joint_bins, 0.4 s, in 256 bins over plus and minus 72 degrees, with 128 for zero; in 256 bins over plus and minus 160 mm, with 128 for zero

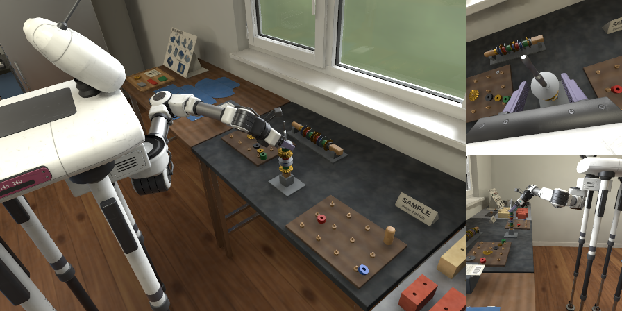R joints -69 98 81 135 121 75 -73, 733 6 207, 71 1 -71, 1 -100 -1, 66. Torso joints 689. Base. Camera 167 -838 902, 31 75 -58, 88 -47 -13

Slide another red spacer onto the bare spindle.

121 129 123 137 124 131 126 88 128 128 128 128
